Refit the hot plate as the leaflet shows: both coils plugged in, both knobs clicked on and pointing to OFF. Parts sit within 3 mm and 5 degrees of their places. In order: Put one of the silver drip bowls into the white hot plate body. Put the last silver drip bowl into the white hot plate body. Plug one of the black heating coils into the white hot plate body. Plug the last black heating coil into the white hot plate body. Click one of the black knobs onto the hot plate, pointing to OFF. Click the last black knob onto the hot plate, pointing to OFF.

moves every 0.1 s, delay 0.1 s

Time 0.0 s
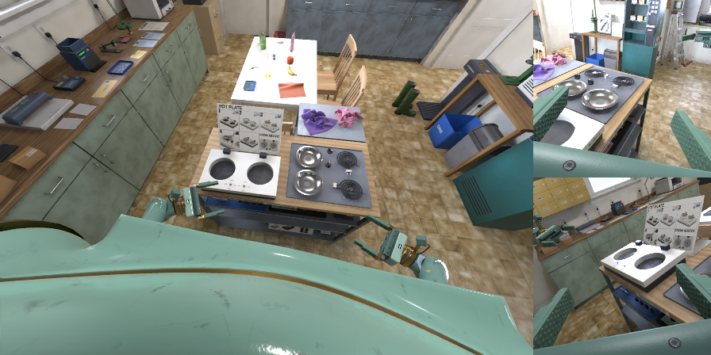C560 R585665292422510561562512577110e588609225 L453662322594513532530517406110e414610249 E512559

hold
R500502500e502502499 L500502500e498502500
R500509500e504508498 L500509500e495507501
R500518500e505515498 L500518500e494514502
R500524500e506519501 L500524500e495519503
R501526500e506519504 L499526500e497520504
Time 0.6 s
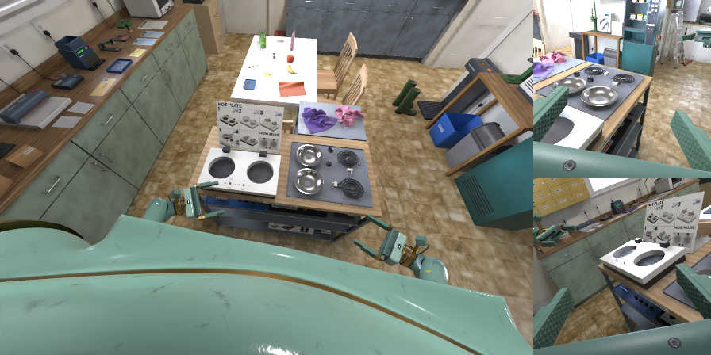C560 R585666292422510561562512577110e590608225 L453663322594513532530517406110e412609250 E512559

R501524500e504519503 L499524500e497520503
R500521500e502520498 L500520500e496520500
R500515499e501521488 L500514500e494519495
Re501512489 L500506499e495511495
Le497503498
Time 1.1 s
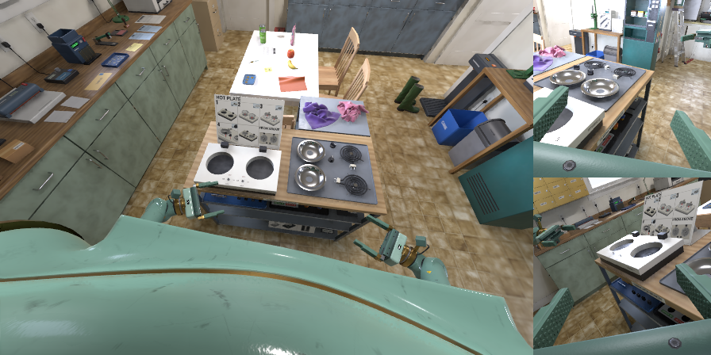C560 R585664292422510561562512577110e591608223 L453662322594513532529517406110e410608249 E512559

hold
hold
hold
hold
B504504505
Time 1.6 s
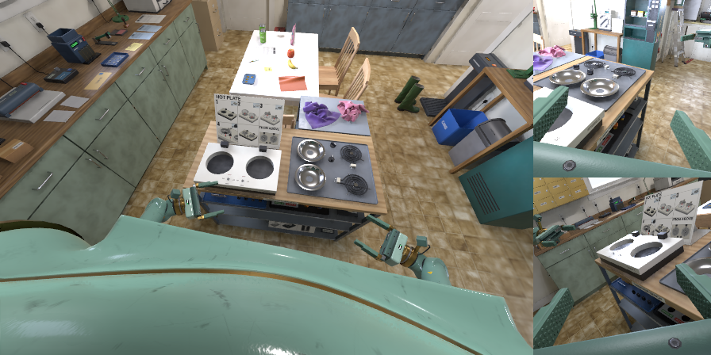C560 R585665292422510561562512577110e591608223 L453662322594513532530517406110e410608249 E512559

B510510513
B517517522
R497500504 B522522529
B526527534
B529530538
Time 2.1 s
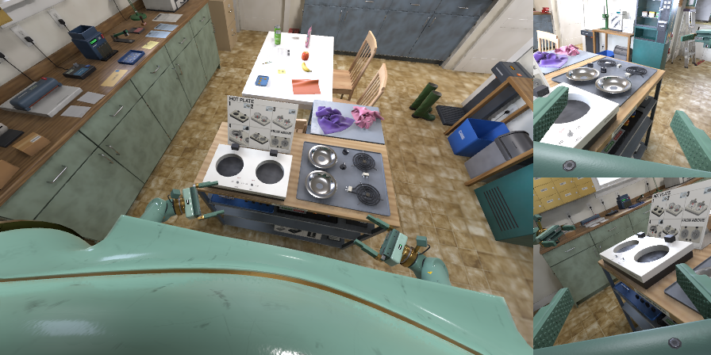C560 R585665292422510561562512577110e591608223 L453662322594513532530517406110e409608249 E512559

B530530539
B529529538
B526527534
B521522528
B515515519
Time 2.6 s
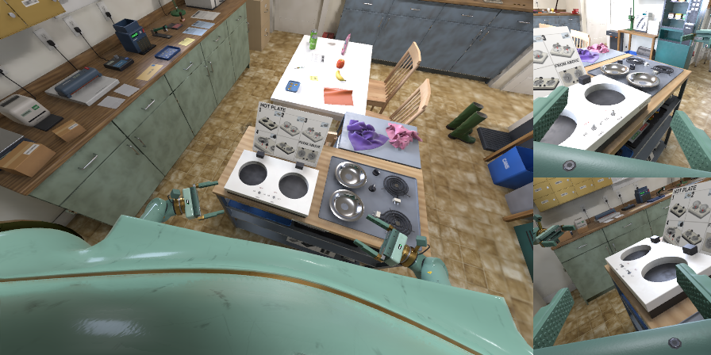C560 R585665291422510561562512577110e592608222 L453662322594513532530517406110e410608248 E512559

B508508511
hold
hold
hold
hold
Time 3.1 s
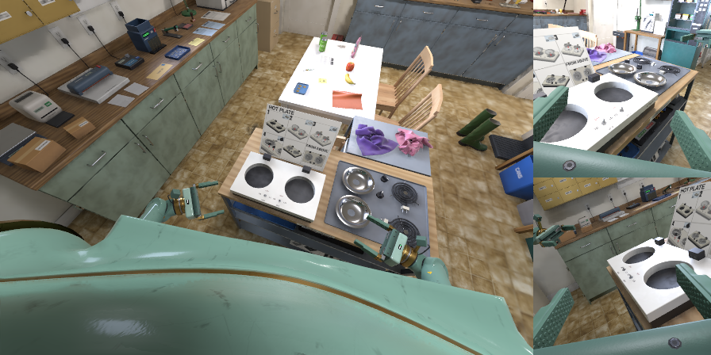C560 R584665292422510561562512577110e591608223 L453662322594513532530518406110e409608250 E512559

hold
E490498
E465493
E431487
E403482
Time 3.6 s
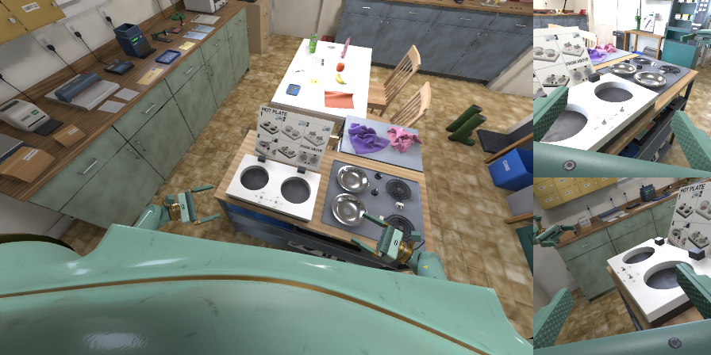C558 R577665301415510552552512584110e591608234 L443662316589513543541517410110e408609238 E505558

E390479
E398481
E425486
hold
hold
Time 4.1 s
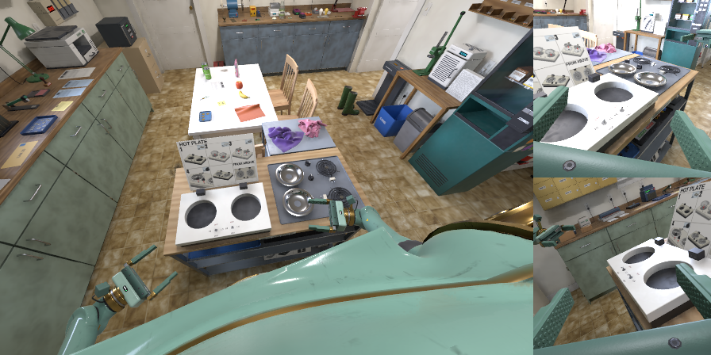C554 R538667327401510509510512599110e581610273 L411664281561513578576517437110e414610196 E479553

hold
hold
hold
hold
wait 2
R502500500503499499500
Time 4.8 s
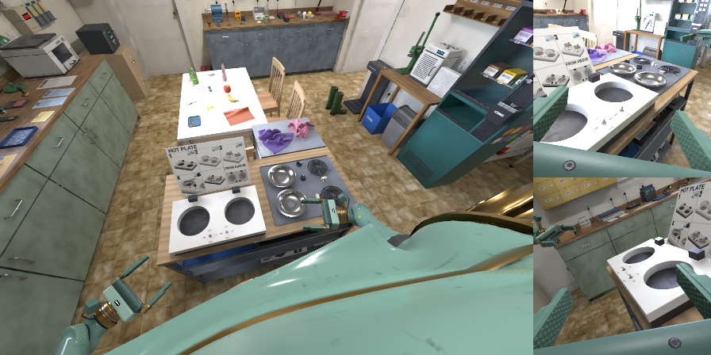C553 R534667328401510505506512599110e579610276 L409664277558513580578517440110e416611193 E476553

R504499501508498497500
R507499502513497495500
R510499502518495493500
R512499503523493491500
R515498505528491489500e515494497
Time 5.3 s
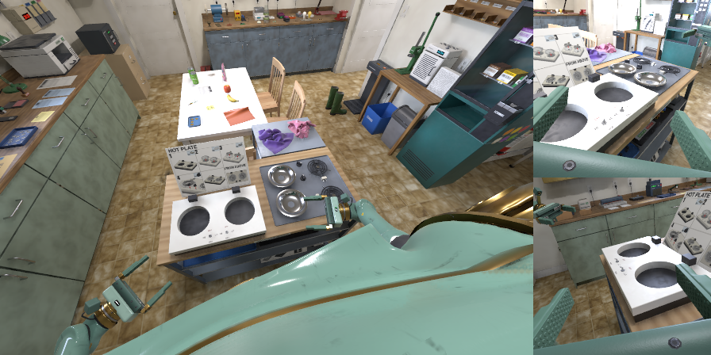C553 R538667329402517502500489599110e581609275 L409664277558513580578517440110e416611193 E476553

R517497506533489487500e519492497
R519496506537485486500e519492496
R520495507540482485500e518492496
R521493509543479484500e520490496
R522491510545476484500e520488497
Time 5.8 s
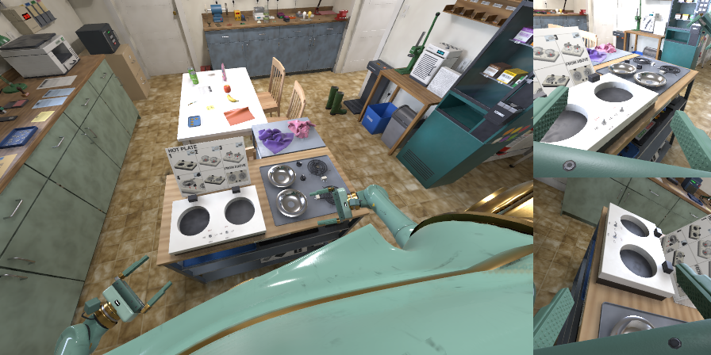C553 R548665333410543496466434567110e591606273 L409664277558513580578517440110e416611193 E476553

R522489511547472484500e521487497
R521487512547468483500e521486497
R519484513547465482500e521485497
R518481515547464482500e521484497
R518476519547463481500e522481497
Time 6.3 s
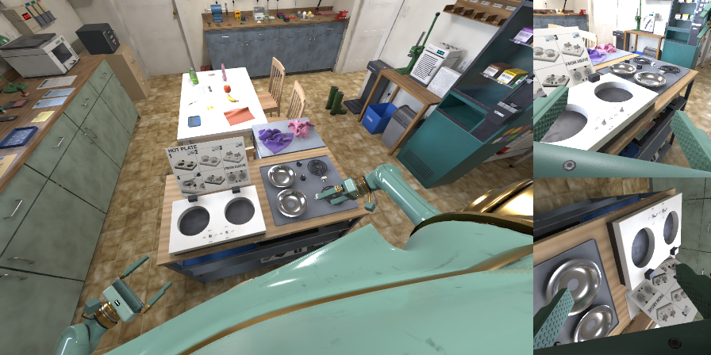C553 R560656341432574501433439458110e604596271 L409664277558513580578517440110e416611193 E476553

R517470523546464480500e523478497
R513464525546464480500e523476497
R506461524544464480500e521476497
R498459520541464481500e519477498
R491460516538465482500e516478500
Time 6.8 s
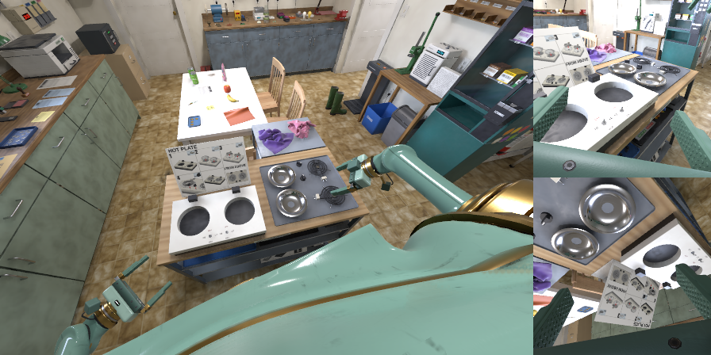C553 R565639353451583526471513405110e614587270 L409664277558513580578517440110e416611193 E476553

R486461512535467483500e514479500
R483464507531470485500e511481501
R481468503526474487500e509484502
R482473501522478489500e507488502
R484478500518482492500e505490502
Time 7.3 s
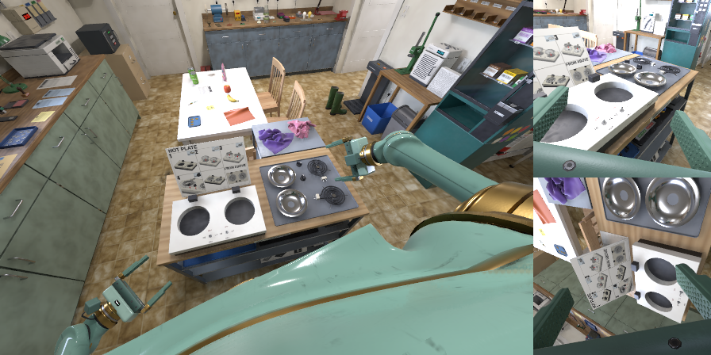C553 R555619357453574548537565434110e622574271 L409664277558513580578517440110e416611193 E476553

R487484498513487494500e503492501
R491490498508492497500
hold
R499499500501499500500
hold
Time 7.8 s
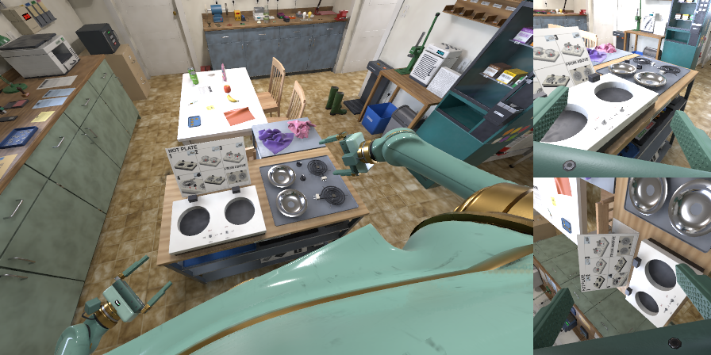C553 R551614357451571551549571450110e622573271 L409665277558513580578517440110e416611193 E476553

R500499500
hold
R500501500 L500501500
R500503500e502499502 L500503500e500504499
R500506500e503500503 L500506500e500508498
R500510499e503503503 L500510499e499511498
R500513499e502507502 L500513500e499513499
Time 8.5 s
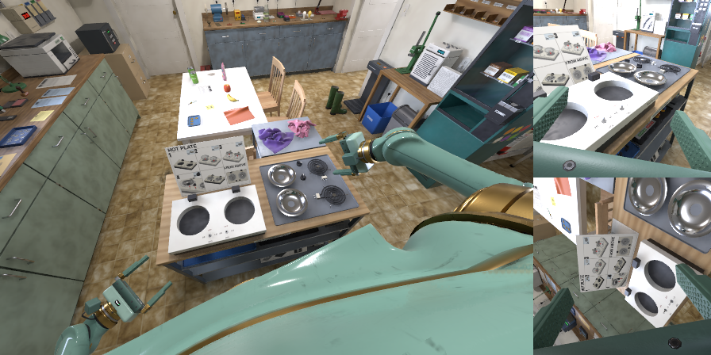C553 R551614357450570551549571450110e623570272 L409664277558513580578517440110e416610193 E476553

R500516500e502511503 L500516500e500516500
R501519500e502514503 L500519500e500519500
R501522500e501516502 L500522500e500521501
R500525500e501518502 L500524500e499521503
R500525500e500518503 L500525500e499521504
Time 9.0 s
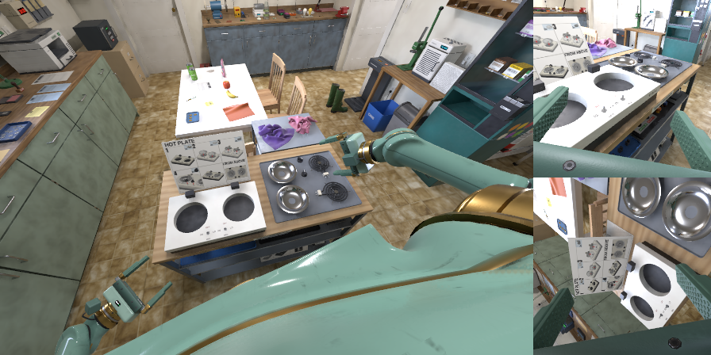C553 R551615356450570551549571450110e624568273 L409665277558513580578517440110e415611194 E476553

R500522500e501518502 L500523500e500521502
R500520500e501518501 L500520500e500521500
R500521500e500518502 L500521499e500521500
R500521499e500519501 L500522499e500521500
R500522499e500519501 L500522500e500521500
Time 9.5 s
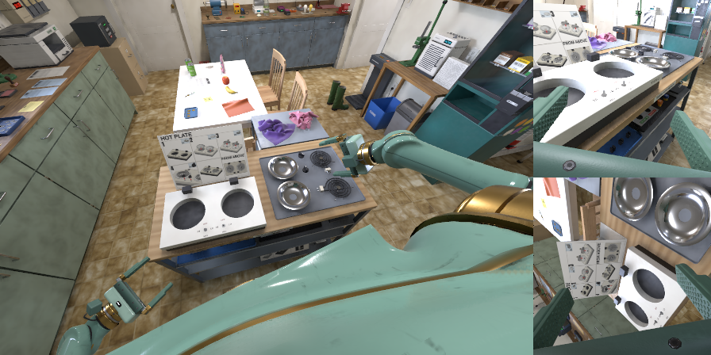C553 R551616356450570551549571450110e625566273 L410666277558513580578517440110e416611194 E476553

R500520500e500519501 L500519500e499520499
R500520500e500518501 L500520500e499520500
R500519500e500518501 L500520500e500520500
R500519500e500519501 L500519500e500520499
R500519500e500519501 L500519500e500520498
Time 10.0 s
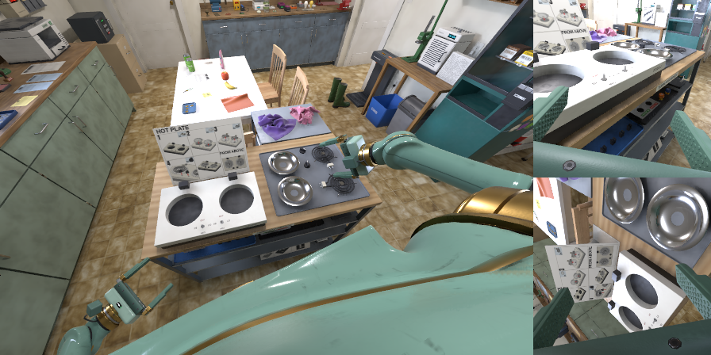C553 R552616355450570551549571450110e625565273 L410666276558513580578517440110e416611193 E476553

R500521499e500519501 L500521500e500521500
R500521499e500520501 L500521500e500521500
R500520500e500520501 L500520500e500521499
R500522500e500520501 L500522499e500521500
R500522500e500520501 L500522499e499521500
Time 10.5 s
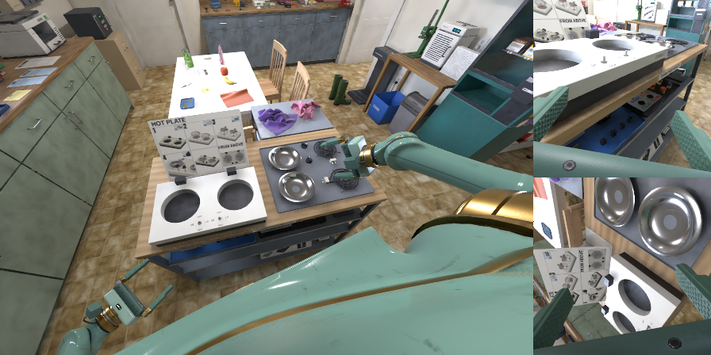C553 R552616354450570551549571450110e626564272 L410666275558513580578517440110e416610192 E476553

R500520500e500520501 L500520500e499521499
R500521500e499521501 L500521500e500521500
R500521500499500499500e499521501 L500521500e500521500
R500520500e500520500 L500520500e500520499
R500521500500500500500e500520500 L500521499e499521500
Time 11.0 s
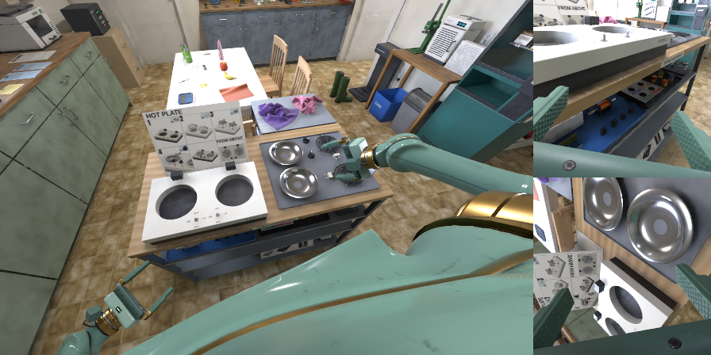C553 R553616353451571550550570449110e626564271 L411666273558513580578517440110e417610190 E476553

R500521500e500520499 L500521499e499521499
R500521500e500521499 L500521500e499521500
R500520500e500520499 L500520500e500521499
R500520500e499520499 L500520500e500521499
R500521499e499521499 L500521500e499521499
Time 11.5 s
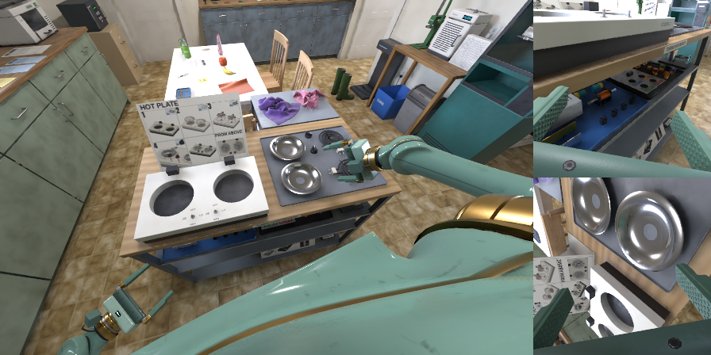C553 R554616350451571550550570449110e627563268 L412666271558513580578517440110e417610187 E476553

R500522499e499521499 L500522500e499521500
R500521500e499521500 L500522500e499521500
R500521501e499521500 L500521500e500521500
R500523500e499521500 L500522499e500521500
R500521499e499521499 L500521500e499520499
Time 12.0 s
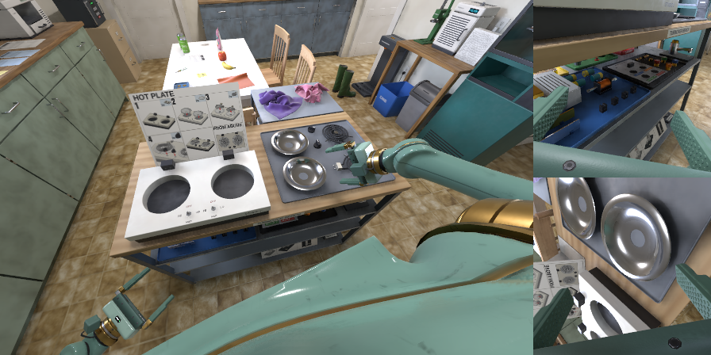C553 R555616348451571550550570449110e628562265 L413666268558513580578517440110e418608185 E476553

R500521500e499521499 L500521500e499520500
R500520500e499520499 L500520500e499520500
R500520500e499520499 L500520500e499520500
R500519500e499519499 L500519500e499519498
R500516500e499519498 L500516500e499519496
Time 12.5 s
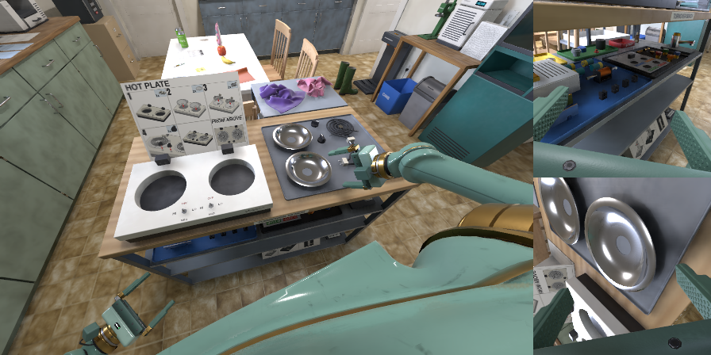C553 R557615344451571550550570449110e629562261 L415665264558513580578517440110e419609181 E476553

R500512500e499516498 L500512500e499516495
R500510499e499511499 L500510500e499511498
R500507499 L500507500e499506500
hold
hold
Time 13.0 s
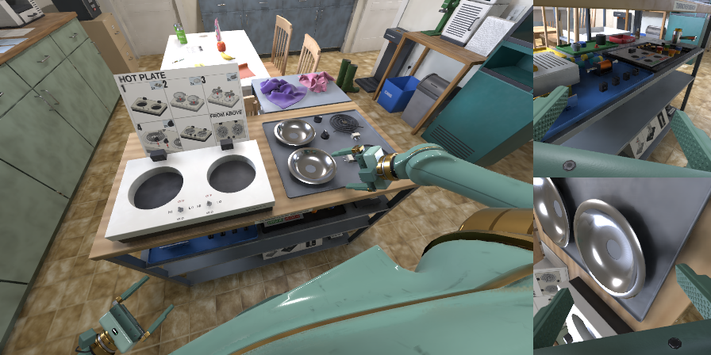C553 R558613341451571550550570449110e630561258 L416664262558513580578517440110e420608177 E476553

hold
hold
R501503500500500500460
R501506501500500500460e499506498
R501508501500500500460e498510496
R500508501501500500460e497511496
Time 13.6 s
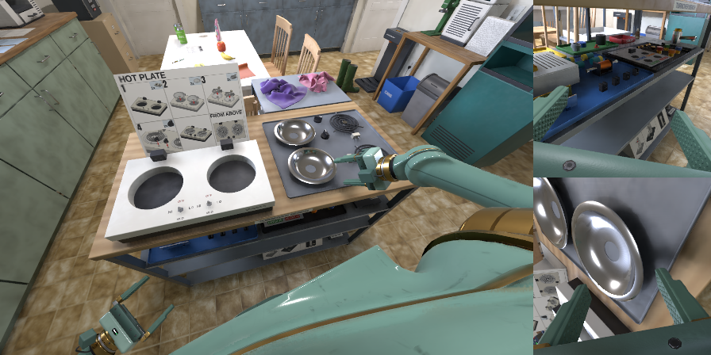C553 R558615342451571550550570449070e629562258 L416664262558513580578517440110e420608177 E476553

R499511502e497509500
R497514504
R494519507
R492522509
R492519508
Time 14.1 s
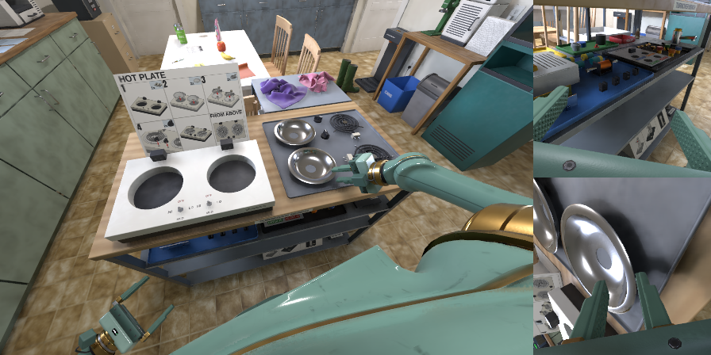C553 R556624345451570551550571450030e627568262 L416664262558513580578517440110e420608177 E476553

R492513507
R493511507
R494509507
R496505504
hold
